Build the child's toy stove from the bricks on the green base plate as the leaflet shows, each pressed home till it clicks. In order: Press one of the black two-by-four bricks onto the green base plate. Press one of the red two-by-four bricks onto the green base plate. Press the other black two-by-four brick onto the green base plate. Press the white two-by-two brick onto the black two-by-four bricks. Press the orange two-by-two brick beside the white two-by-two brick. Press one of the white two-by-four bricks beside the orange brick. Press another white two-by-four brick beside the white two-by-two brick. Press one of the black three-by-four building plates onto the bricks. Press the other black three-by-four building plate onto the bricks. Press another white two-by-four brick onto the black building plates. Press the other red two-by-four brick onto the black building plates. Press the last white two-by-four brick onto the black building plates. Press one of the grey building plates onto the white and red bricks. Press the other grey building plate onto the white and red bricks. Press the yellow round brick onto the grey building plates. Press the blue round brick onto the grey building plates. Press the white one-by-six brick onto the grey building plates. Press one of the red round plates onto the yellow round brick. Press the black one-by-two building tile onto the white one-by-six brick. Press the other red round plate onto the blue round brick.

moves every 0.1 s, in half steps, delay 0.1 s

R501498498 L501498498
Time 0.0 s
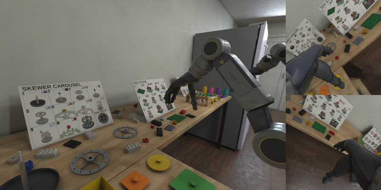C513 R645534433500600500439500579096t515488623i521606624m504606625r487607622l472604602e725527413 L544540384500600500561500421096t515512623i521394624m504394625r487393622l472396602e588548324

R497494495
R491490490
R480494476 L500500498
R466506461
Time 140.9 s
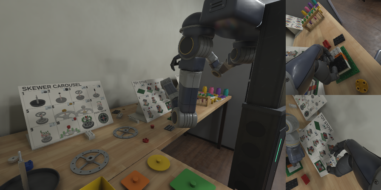C513 R571507508500600500402500520038t515520625i524573626m506573626r490540566l478539559e653507513 L565581477500600500429500430006t518470607i518441608m506456574r490460566l479461560e550558390

L500502498t500496500i501505500
L500504498t500496500i501505500
L501506498t500496500i501505499
L501510498t500497500
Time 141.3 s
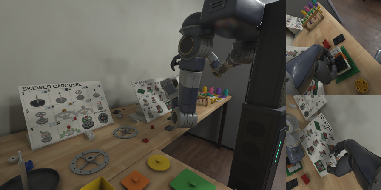C513 R571507508500600500402500520038t515520625i524573626m506573626r490540566l478539559e653507513 L565582477500600500429500430000t518465607i519446608m506456574r490460566l479461560e550558390

L501516498t500497500
L500520498t500498501
L499524496t500498502
L499530496
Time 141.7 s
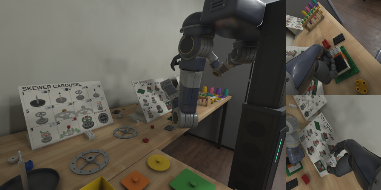C513 R571507508500600500402500520038t515520625i524573626m506573626r490540566l478539559e653507513 L565583477500600501429501430000t517461604i520449606m506456574r490460566l479461560e550558389

L500534498t500499502
L501538498
L501544498t500503502i499498502
Lt501500502i500501501m500500498r500500498l500500499
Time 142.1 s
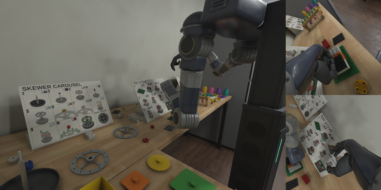C513 R571507507500600500402500520038t515520625i524573626m506573626r490540566l478539559e653507513 L565584477500600502429502430000t517461603i520449605m506456574r490460566l479461560e551558389

L499540496t501496501i500503500m501500497r500500497l501500497
Li500504500
Lt502495501m500500497r500500497
L498534499m500500497r500500497l501500497
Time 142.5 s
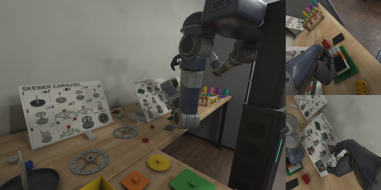C513 R571507507500600500402500520038t515520625i524573626m506573626r490540566l478539559e653507513 L565584477501600502429502430000t517462601i520450604m507456572r490460563l479461557e551558388

L500520498496500501500m500500497
L500502498500500500500i500503501r500500498l500500498
L501496498t502498502i500499501m500501500r500499500l500500501
L501494498t501503503i499493502m500500502r500500503l500500503
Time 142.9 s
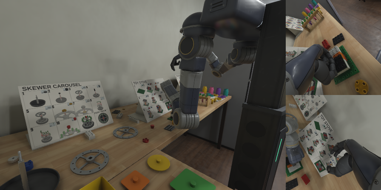C513 R571508508500600500402500520038t515520625i524573626m506573626r490540566l478539559e653507513 L565584477501600502428502430000t517461603i520450606m507456569r490460560l479461554e551558388

L501484498t500507504i498489502m499499504r500500504
L501474496t500507503r500500504l500501502
L501482496t500504501i499494501m500500502l500500502
L500494498m500500502
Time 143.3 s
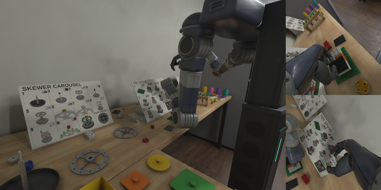C513 R571507508500600500402500520038t515520625i524573626m506573626r490540566l478539559e653507513 L565580477501600502428502430004t517467607i518440608m506456572r490460565l479461558e550558389

Lr500500501
Lm500500501l500500501
L501498498
L502486500
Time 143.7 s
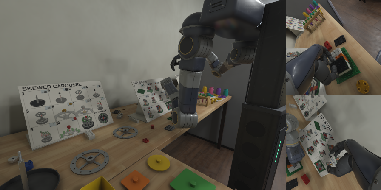C513 R571507508500600500402500520038t515520625i524573626m506573626r490540566l478539559e653507513 L565580477501600502428502430006t518467606i518438608m506456574r490460566l479461559e550558390

L506474501t500505501i500496500
L518474506500502500500t499513500i499488500
R500500498 L529484511500504500500t499513500i499488500
L550498521500508500500
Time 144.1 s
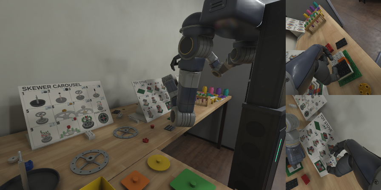C513 R571507508500600500402500520038t515520625i524573626m506573626r490540566l478539559e653507513 L568575478501600502428502431017t517475607i517431608m506456574r490460566l479461559e549558392

L569508531498510500500
L581514536498510500500i499499500
L586516539500510500500
L580518534500508500500
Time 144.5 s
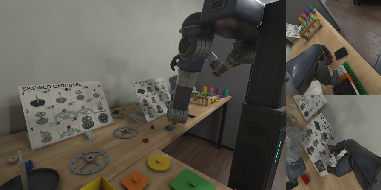C513 R571507508500600500402500520038t515520625i524573626m506573626r490540566l478539559e653507513 L584577486500600500423500436026t517481607i516426608m506456574r490460566l479461559e545557401

L568520527500508500500
L548528519
L528538512501502498500
L513540503
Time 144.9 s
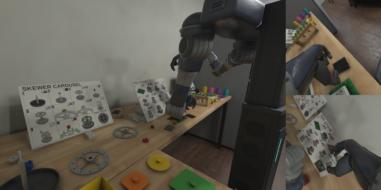C513 R571507508500600500402500520038t515520625i524573626m506573626r490540566l478539559e653507513 L597583492499600500420499440026t517481607i516425608m506456574r490460566l479461559e545554411

L506532499
L501518498
hold
hold
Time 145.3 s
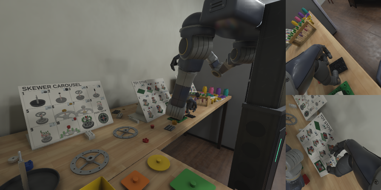C513 R571507508500600500402500520038t515520625i524573626m506573626r490540566l478539559e653507513 L598589492500600500420500441026t517481607i516425608m506456574r490460566l479461559e546555410

hold
L496504499500502502500
L492512502
L494516501
L498520499
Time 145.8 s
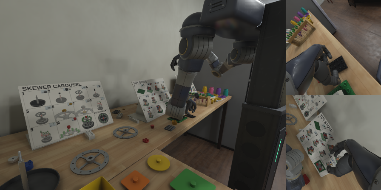C513 R571507508500600500402500520038t515520625i524573626m506573626r490540566l478539559e653507513 L597591493499600500419500441026t517481607i516425608m506456574r490460566l479461559e546554410

L499518496
L501512498
L501508498
hold
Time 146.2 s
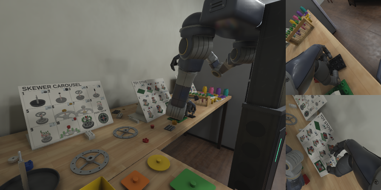C513 R571507508500600500402500520038t515520625i524573626m506573626r490540566l478539559e653507513 L597595493499600500419500441026t517481607i516425608m506456574r490460566l479461559e546555409

L500500498
Lt500496500i501505500
Lt500495500
Li501505500
Lt500500499i500502499
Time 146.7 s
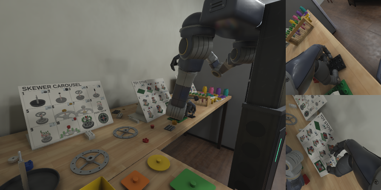C513 R571507508500600500402500520038t515520625i524573626m506573626r490540566l478539559e653507513 L597595493500600500419500441023t517480607i517428608m506456574r490460566l479461559e546555409

Lt500498499i500504498m500501499r500499498l500500499
Lt500495498i501507497m500500497r500500497l501500497
Lt500492498i501508497
Lm500500497r500500497l501499497
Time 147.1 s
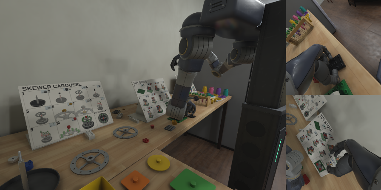C513 R571507508500600500402500520038t515520625i524573626m506573626r490540566l478539559e653507513 L597595493499600500419500441020t517478606i517431607m506456573r490460564l479461558e546555409

Lt501492498m500500497r500500497l501500497
Lm500500497
Lm500500497r500500497l500500498
hold
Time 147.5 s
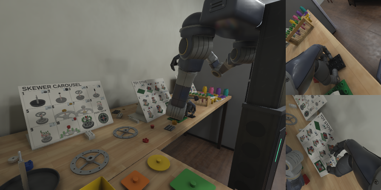C513 R571507508500600500402500520038t515520625i524573626m506573626r490540566l478539559e653507513 L597595493499600500419500441020t517478607i517430608m506456569r491460561l480461555e546555409

L500492498m500500497r499500497l500499498
L499482496
L500472498
L498464499m500499497r500499499l500499499
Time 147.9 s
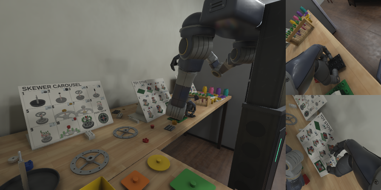C513 R571507508500600500402500520038t515520625i524573626m506573626r490540566l478539559e653507513 L597593493499600500419500441020t517478607i517430608m506456565r490460558l479460553e546555409

L493448496500498500500
L486440491500496500500
L472452488500494500500r500499499l500499499
L455470484498492500500
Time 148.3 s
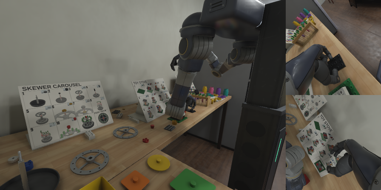C513 R571507508500600500402500520038t515520625i524573626m506573626r490540566l478539559e653507513 L596583492500600500420500440020t517478607i517430608m506455563r490459557l479459552e545554411

L432478475498488500500
L419482470498486500500r500498499
L427490472498488500500
L445498478500492500500
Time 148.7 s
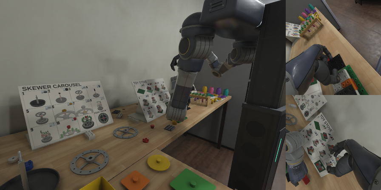C513 R571507508500600500402500520038t515520625i524573626m506573626r490540566l478539559e653507513 L582577488500600499426499433020t517478607i517430608m506455563r490458556l478458551e545556404

L466510488500496500500
L484518494498498500500
L495514497
hold
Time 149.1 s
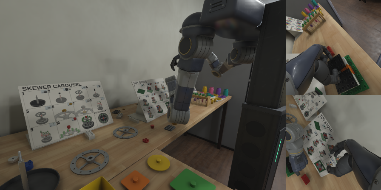C513 R571507508500600500402500520038t515520625i524573626m506573626r490540566l478539559e653507513 L573579485500600499429499430020t517477607i517430608m506455563r490457556l478458551e546557399

hold
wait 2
L501500498
L501504496500502502500
L501512496
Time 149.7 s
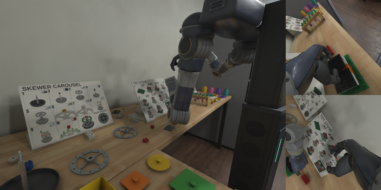C513 R571507508500600500402500520038t515520625i524573626m506573626r490540566l478539559e653507513 L573579485500600499429499430020t517477607i517430608m506455563r490457556l478458551e546557399

L501516498
L499510496
hold
L497500497
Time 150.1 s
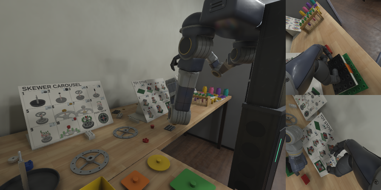C513 R571507508500600500402500520038t515520625i524573626m506573626r490540566l478539559e653507513 L574582484499600499428498431020t517477607i517430608m506455563r490457556l478458551e546557397

L498502499
L500504498
L500506498
L500510498
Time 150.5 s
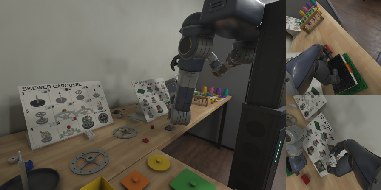C513 R571507508500600500402500520038t515520625i524573626m506573626r490540566l478539559e653507513 L573583484499600499428498431020t517477607i517430607m506455563r490457556l478458551e547557397

L500516498
L501516498
hold
hold
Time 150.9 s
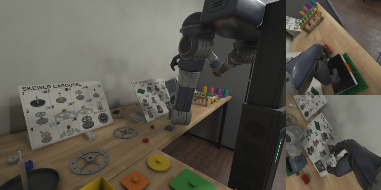C513 R571507508500600500402500520038t515520625i524573626m506573626r490540566l478539559e653507513 L573583484499600500428499431020t517477606i517430607m506455563r490457556l478458551e547557397

L500506498
L499500496500500500500t500494498i501506499
L499500496t500498499i500502500
Lt500501500i500499500
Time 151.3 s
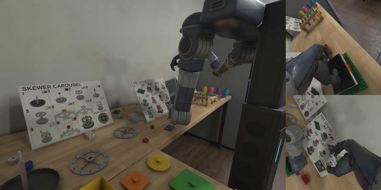C513 R571508508500600500402500520038t515520625i524573626m506573626r490540566l478539559e653507513 L573583484499600499428499431020t517477607i517430607m506455563r490457556l478458551e547557397

L500500498t500503500i500498500
hold
hold
L500498498
L500494498
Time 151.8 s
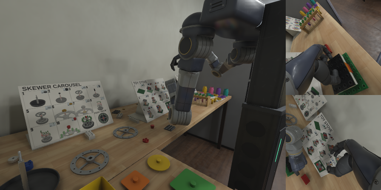C513 R571507508500600500402500520038t515520625i524573626m506573626r490540566l478539559e653507513 L573583484499600499428499431023t517480606i517428607m506455563r490457556l478458551e547557397

L500490498t500496500i500503501m500501512r500503510l501503509
L499490504502500500500t500495500i500504501
L498490509t500495500i500504501
L499494506t500497500i501505500m500500503
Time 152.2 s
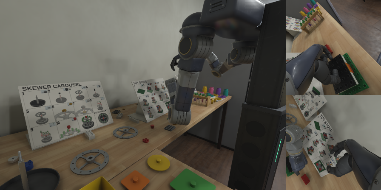C513 R571507508500600500402500520038t515520625i524573626m506573626r490540566l478539559e653507513 L573582485499600500428499431019t517477606i517430608m506457572r490460563l479461557e546557397

Lt500498500i501505500
Lt500498500i501505500
Lt500497500i500505500
Lt500497500i500505500
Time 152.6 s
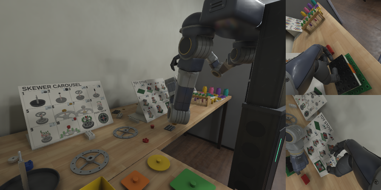C513 R571507508500600500402500520038t515520625i524573626m506573626r490540566l478539559e653507513 L573581486499600500428499431013t517474607i518436608m506457574r490460566l479461560e546557399

L500500498t500496500i500505500
Lt501496500i501505500
Lt501496500i501505500
L500500498t500496500i500505500
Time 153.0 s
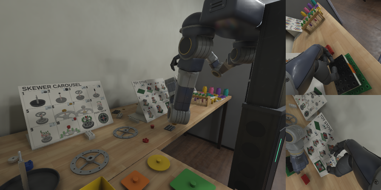C513 R571507508500600500402500520038t515520625i524573626m506573626r490540566l478539559e653507513 L573581486499600500428499431005t517469607i518442608m506457574r490460566l479461560e546557399

L499502496t500496500i501505500
L501504496t500496500
L501506498i500503499
L500510498t500496499
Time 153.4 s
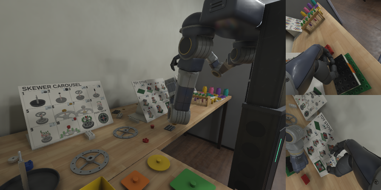C513 R571507508500600500402500520038t515520625i524573626m506573626r490540566l478539559e653507513 L573582486499600500428500431000t518465607i519448608m506457574r490460566l479461560e546557398

L500516498t500497500
L500520498t500497500
L500524498i500500501
L500530498
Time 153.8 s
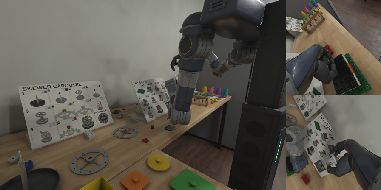C513 R571507508500600500402500520038t515520625i524573626m506573626r490540566l478539559e653507513 L573583486499600501428500431000t518461605i519449607m506457574r490460566l479461560e546557398

L500536498t500498502
L501540496
L501544496t500498503
L501544496t500502502i500498502
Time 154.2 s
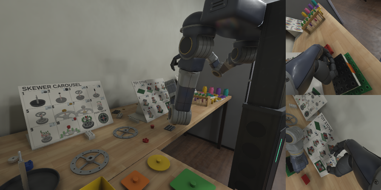C513 R571507507500600500402500520038t515520625i524573626m506573626r490540566l478539559e653507513 L573583486500600502428501431000t518461603i520449605m506457574r490460566l479461560e547557397

L499542496t500499501i500501501m500500498r500500499l500499499
Lt500496500i500503499m500500497r500500497l500500497
L499540496494500501500i500504500m500500497l501500497
L499536496m500500497r500500497l501500497
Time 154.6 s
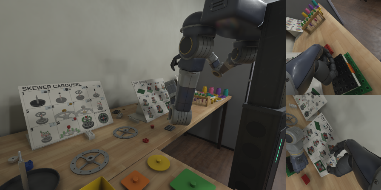C513 R571507507500600500402500520038t515520625i524573626m506573626r490540566l478539559e653507513 L573584486500600503428502431000t518462602i520450603m507457573r490460564l479461559e547557397

L499520496498500500500m500500497r500500497l501499497
L500502498500500500500i500503501l500500498
L500496498500500500500t501498502i500500502m500500499r499500500l501500500
L500492498t500502502i499493502m500500502r500500503l500500502
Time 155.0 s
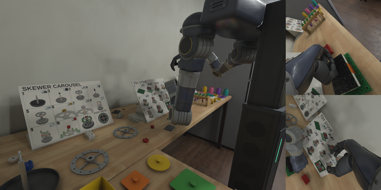C513 R571508508500600500402500520038t515520625i524573626m506573626r490540566l478539559e653507513 L573584486500600502428502431000t518462603i520450605m507456569r491460561l479460555e547558397

L499486496t500506503i498489502m499499503r500500504l500501503
L501474496i498490502m499499503r500499503l500500502
L501460498t500504501i499494501m500500502r500500502l500500502
L500454500t500502500m500500502r500500502
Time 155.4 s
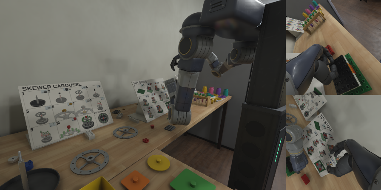C513 R571507508500600500402500520038t515520625i524573626m506573626r490540566l478539559e653507513 L573581486500600503428502430003t518466607i518441607m506456572r490460564l479461558e547557397

L500470498l500500502
Lm500500501l500500501
hold
hold
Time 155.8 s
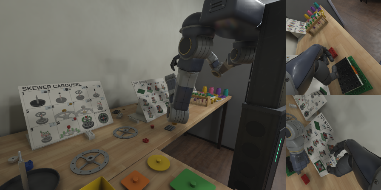C513 R571507508500600500402500520038t515520625i524573626m506573626r490540566l478539559e653507513 L573574486500600503428502431006t518468606i518438608m506456574r490460566l479461559e545557400

L500500498
hold
Lt500503505i499497505m500501505
Lt500513513i497482515m499496523
Lt500529518i502467518m498472544
Lt498538512i503463510m498451545
Lt498530504i507477502m500448527
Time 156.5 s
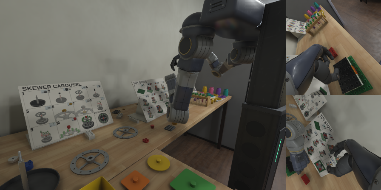C513 R571507508500600500402500520038t515520625i524573626m506573626r490540566l478539559e653507513 L573574486500600502428502431030t518481620i516420624m505452598r490460566l479461559e545557400

Lt498517498i506489497m502464508
Li504496499m502480500
Lt499503499
hold
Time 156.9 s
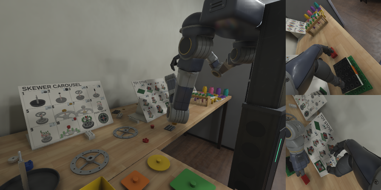C513 R571507508500600500402500520038t515520625i524573626m506573626r490540566l478539559e653507513 L573574486500600503428502431096t516511623i523395624m506398626r490460566l479461559e545557400

hold
L495480497t500491501i500504501m500504499
L489460498t500488502i500512501m500512500
L469442499500498500500t500492501i500512501m500512500e474490529
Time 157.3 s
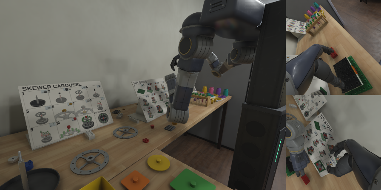C513 R571507508500600500402500520038t515520625i524573626m506573626r490540566l478539559e653507513 L573573486500600503428502431096t515511623i524395625m506395625r490460566l479461559e545557401

L449428500500494500500t500495500i500504500m500506500
L432424500500494500500t500496500i500504500m500505500
L424428500500494500500t500496500
L418432499500492500500t500497500i500502500
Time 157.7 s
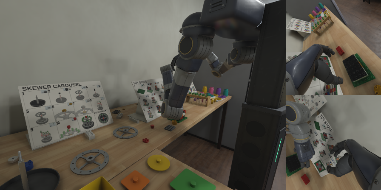C513 R571507508500600500402500520038t515520625i524573626m506573626r490540566l478539559e653507513 L562558486500600503430502428080t515500624i524406626m506406625r490460566l479461559e539554408

L414434500498490500500t500499500i500501500
L410438501498490500500t500495500i500501500m500502500
L409442499500488500500t499500500i500501500m501500500
L409444499500486500500t500501500
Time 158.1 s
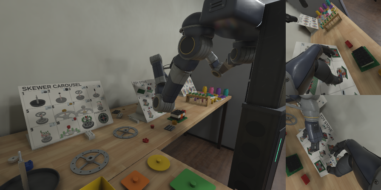C513 R571507508500600500402500520038t515520625i524573626m506573626r490540566l478539559e653507513 L543543487500600503436502424074t515497625i524409626m506409625r490460566l479461559e530548416

L407444500498486500500t500502500m500499500e432456518
L405446500498486500500e414448502
L405448500500482500500e410446487
L403452499500478502500e416444477
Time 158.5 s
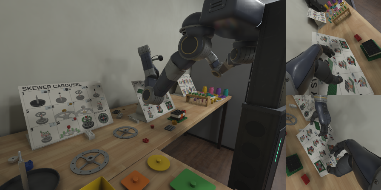C513 R571507508500600500402500520038t515520625i524573626m506573626r490540566l478539559e654507513 L522531487500600502444502417074t515497625i524409626m506409625r490460566l479461559e515539420

L401458497499476502500e425444471
L401472497500472500500e446456474
L403486497500468500500
L412508494500470500500
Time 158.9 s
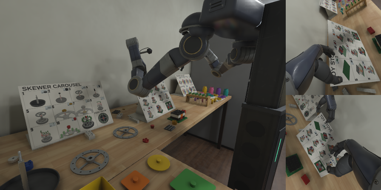C513 R570507508500600500402500520038t515520625i524573626m506573626r490540566l478539559e654507513 L499522487499600501461501408074t515497625i524409626m506408625r490460566l479461559e499528414

L422532492500474500500
L430558490500478500500
L438578488500482502500
L446590488499488502500
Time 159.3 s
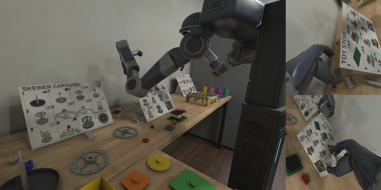C513 R570507508500600500402500520038t515520625i524573626m506573626r490540566l478539559e654507513 L481529486500600501481501402074t515497625i524409626m506408625r490460566l479461559e498529409

L454594490500492500500
L463598490
L469600491500498502500
L475602492
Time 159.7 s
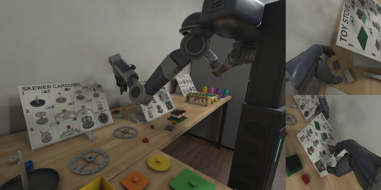C513 R570507508501600500402500520038t515520625i524573626m506573626r490540566l478539559e653507513 L470550484500600500487500401074t515497625i524409626m506408625r490460566l479461559e503536404

L480602493
L484598494
L490588494
L497568497
